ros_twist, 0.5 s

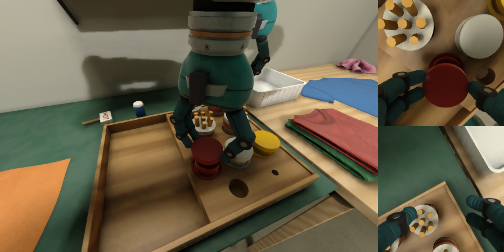R 489 -269 156, 31 -15 -94, -43 -90 0, 59, tips 0 -38 146, 12 38 147, -12 38 146. L 327 -110 97, 2 0 -100, -81 -58 -2, 50, tips 0 41 145, 12 -26 147, -12 -27 146. Base. Head -20 40. Camera 188 -29 271, 72 -26 -64, -34 -94 0

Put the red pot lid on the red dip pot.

right_twist: {linear: {x: 0.000, y: 0.000, z: 0.000}, angular: {x: 0.00, y: 0.00, z: 0.00}}
right_gripper: {position: 0.058}
right_thumb: {thumb_x: 0.000, thumb_y: 0.000, thumb_z: 0.000}
right_index: {index_x: 0.000, index_y: 0.000, index_z: 0.000}
right_middle: {middle_x: 0.000, middle_y: 0.000, middle_z: 0.000}
left_twist: {linear: {x: -0.002, y: -0.005, z: -0.013}, angular: {x: 0.00, y: 0.00, z: 0.00}}
left_gripper: {position: 0.035}
left_thumb: {thumb_x: 0.000, thumb_y: 0.000, thumb_z: 0.000}
left_index: {index_x: 0.000, index_y: 0.000, index_z: 0.000}
left_middle: {middle_x: 0.000, middle_y: 0.000, middle_z: 0.000}
cmd_vel: {linear: {x: 0.000, y: 0.000}, angular: {z: 0.000}}
head: {pan: 0.00, tilt: 0.00}
